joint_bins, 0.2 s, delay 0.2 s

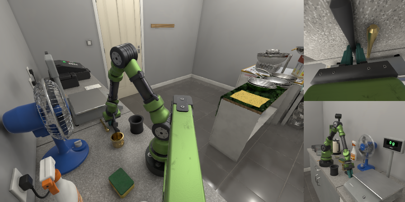R joints 14 27 -15 127 -27 3 44, 355 -214 887, 30 -30 -91, 71 71 0, 16. Camera -7 411 1441, 13 -86 -50, -99 -15 0

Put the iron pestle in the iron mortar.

136 112 137 127 124 149 118 0
